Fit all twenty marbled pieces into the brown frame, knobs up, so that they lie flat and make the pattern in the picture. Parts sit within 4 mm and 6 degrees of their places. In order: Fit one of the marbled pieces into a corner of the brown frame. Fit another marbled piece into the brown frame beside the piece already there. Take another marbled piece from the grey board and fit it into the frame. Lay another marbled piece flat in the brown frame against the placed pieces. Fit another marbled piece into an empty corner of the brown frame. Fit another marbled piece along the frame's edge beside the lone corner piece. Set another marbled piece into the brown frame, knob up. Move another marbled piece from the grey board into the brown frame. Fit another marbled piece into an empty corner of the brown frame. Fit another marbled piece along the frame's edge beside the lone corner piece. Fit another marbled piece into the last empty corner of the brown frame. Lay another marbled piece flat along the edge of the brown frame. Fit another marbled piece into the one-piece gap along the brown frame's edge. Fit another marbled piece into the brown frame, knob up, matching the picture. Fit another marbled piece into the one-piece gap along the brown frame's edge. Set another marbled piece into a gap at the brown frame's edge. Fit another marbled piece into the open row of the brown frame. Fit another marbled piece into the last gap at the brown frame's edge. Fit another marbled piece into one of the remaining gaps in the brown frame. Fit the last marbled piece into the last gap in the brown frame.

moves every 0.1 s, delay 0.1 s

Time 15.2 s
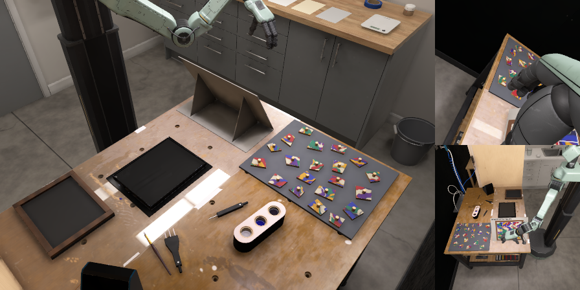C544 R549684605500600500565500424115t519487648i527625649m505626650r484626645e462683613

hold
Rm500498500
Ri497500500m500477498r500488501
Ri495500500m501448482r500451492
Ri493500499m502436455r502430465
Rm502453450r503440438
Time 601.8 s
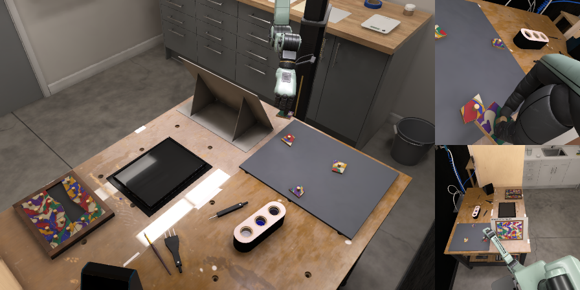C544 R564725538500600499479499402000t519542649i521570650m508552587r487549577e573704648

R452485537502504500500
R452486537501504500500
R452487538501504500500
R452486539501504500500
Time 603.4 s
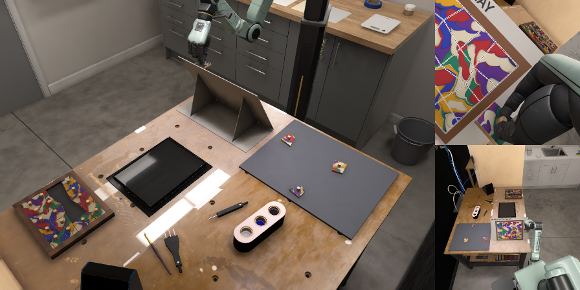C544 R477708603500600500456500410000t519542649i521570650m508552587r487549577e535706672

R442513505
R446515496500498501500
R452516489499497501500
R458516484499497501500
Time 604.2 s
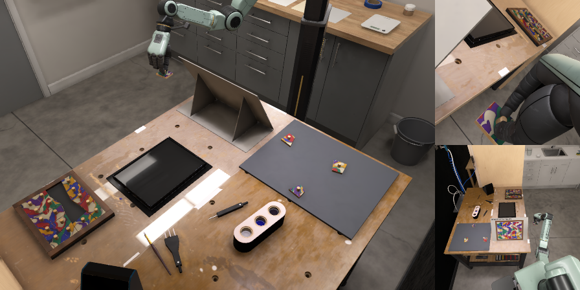C544 R436721597501600501463501407000t519542649i521570650m508552587r487549577e513687666

R492504491
hold
R502500498
hold
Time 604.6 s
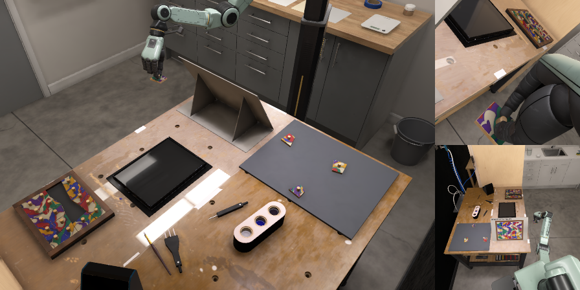C544 R433723593500600500465500406000t519542649i521570650m508552587r487549577e511685665

hold
hold
B503500499
B512500496
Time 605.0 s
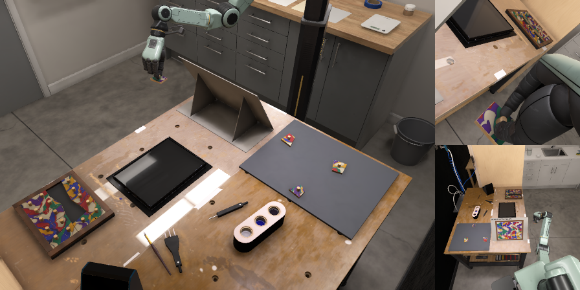C544 R433723593500600500465500407000t519542649i521570650m508552587r487549577e511685666

B525500492
B536500488
B545499485
B550499483
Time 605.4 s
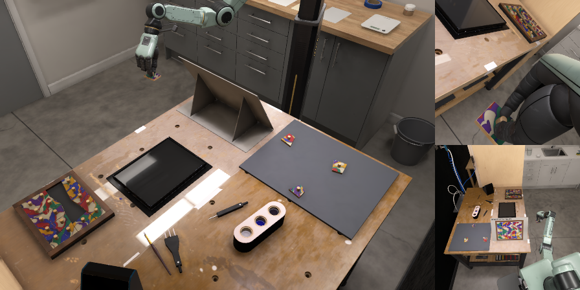C544 R419723602499600500462500408000t519542649i521570650m508552587r487549577e496685674

B551499485
B549499485
B544499486
B535500489
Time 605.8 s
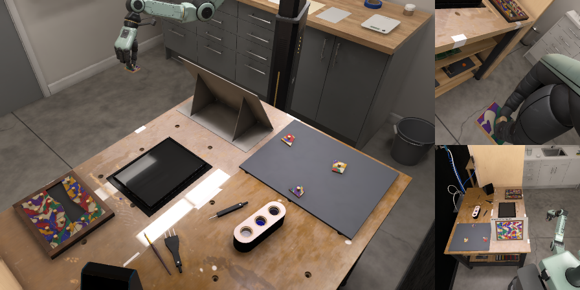C544 R393723620500600500457500410000t519542649i521570650m508552587r487549577e475685687

R501499500 B524500493
B511500496
B503500500
B503500503
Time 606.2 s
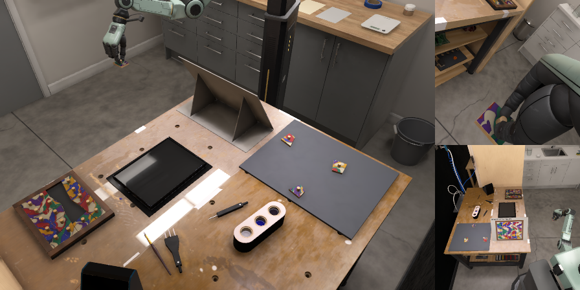C544 R383723627500600500456500410000t519542649i521570650m508552587r487549577e469685691

B507500507
B511500511
B515500514
B519500517
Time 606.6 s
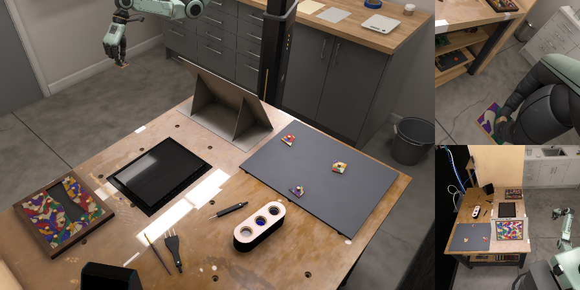C544 R382723625500600500458500409000t519542649i521570650m508552587r487549577e465685691

B522500521
R501500499 B524501524
B528501528
B532501529
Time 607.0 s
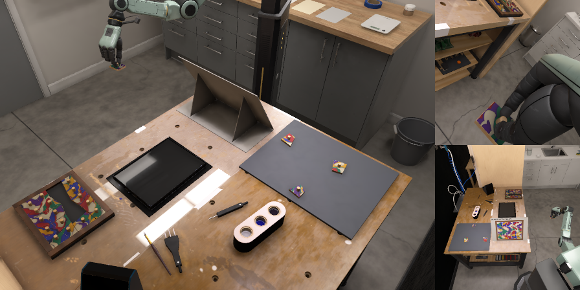C544 R380723616500600500464500407000t519542649i521570650m508552587r487549577e457685688

B534501531
B537501534
B540501537
B543502541
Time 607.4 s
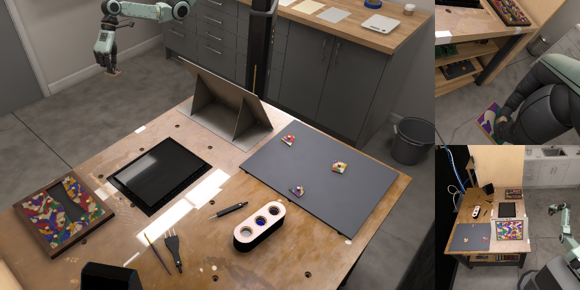C544 R376723605500600500474500404000t519542649i521570650m508552587r487549577e445685684

B545502543
R500500499 B548502544
B551502546
B553502548
